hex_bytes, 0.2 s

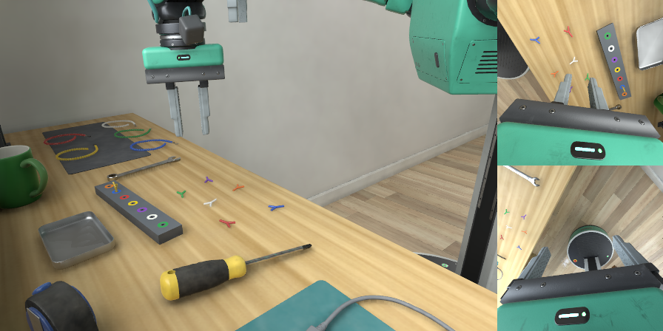R -23 -23 880, 0 100 0, 16 0 99, 110. L -94 143 526, 1 100 0, -99 1 -13, 30. Camera 286, -1 37 93, 100 4 0

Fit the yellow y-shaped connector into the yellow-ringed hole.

80080080080080080000079E9238748148029B3BB0
